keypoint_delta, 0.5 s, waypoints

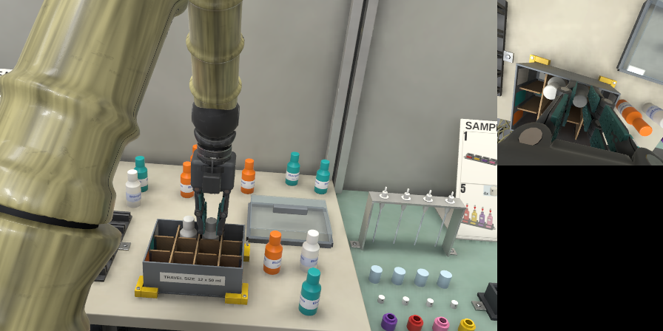R -37 543 772, 0 100 1, 100 0 -2, 23. Camera 639, 3 47 88, 100 -7 0

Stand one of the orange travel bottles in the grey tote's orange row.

R501500500491500501507500500
